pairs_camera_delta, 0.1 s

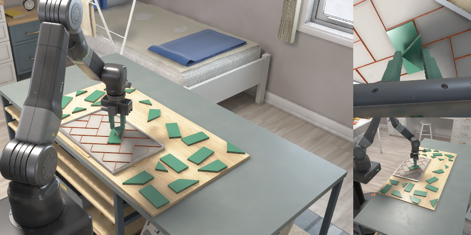R -229 35 1656, -4 85 52, 95 19 -24, 33. Base. Camera 970, 3 -85 -52

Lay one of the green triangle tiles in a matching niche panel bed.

position x=+59 y=+19 z=-27 rotation rx=-0.7 ry=+10.9 rz=+6.0 grip=-3
